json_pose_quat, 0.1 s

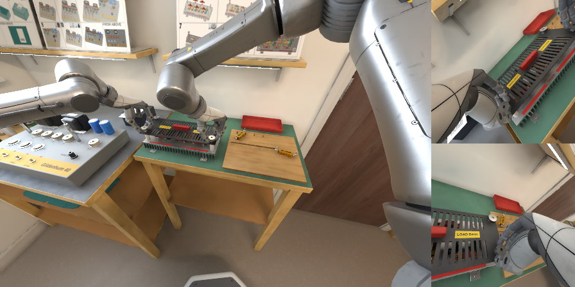R 546 -25 98, 0 0 -100, 57 -82 0, 17, tips 16 35 133, 26 69 135, 6 67 134, -11 47 60. L 630 239 99, -1 0 -100, -81 58 1, 18, tips 16 -35 134, 26 -69 135, 6 -69 135, -11 -47 60. Base. Head -5 41. Camera 138 -6 421, 76 -6 -65, -8 -100 0
{"right": {"position": [0.546, -0.025, 0.098], "rotation": [0.002, 0.955, 0.298, 0.001], "gripper": 0.017, "thumb": [0.016, 0.035, 0.133], "index": [0.026, 0.069, 0.135], "middle": [0.006, 0.067, 0.134], "ring": [-0.011, 0.047, 0.060]}, "left": {"position": [0.630, 0.239, 0.099], "rotation": [0.002, 0.457, -0.889, -0.004], "gripper": 0.018, "thumb": [0.016, -0.035, 0.134], "index": [0.026, -0.069, 0.135], "middle": [0.006, -0.069, 0.135], "ring": [-0.011, -0.047, 0.060]}, "base": [0.000, 0.000, 0.000], "head": [-0.082, 0.708]}

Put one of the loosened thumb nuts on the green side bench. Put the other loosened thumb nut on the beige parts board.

{"right": {"position": [0.547, -0.024, 0.098], "rotation": [0.002, 0.920, 0.391, 0.000], "gripper": 0.002, "thumb": [0.016, 0.044, 0.131], "index": [0.025, 0.062, 0.133], "middle": [0.007, 0.064, 0.133]}, "left": {"position": [0.631, 0.238, 0.099], "rotation": [0.000, 0.611, -0.791, -0.001], "gripper": 0.003, "thumb": [0.016, -0.046, 0.130], "index": [0.025, -0.063, 0.134], "middle": [0.006, -0.065, 0.133], "ring": [-0.011, -0.046, 0.060]}}
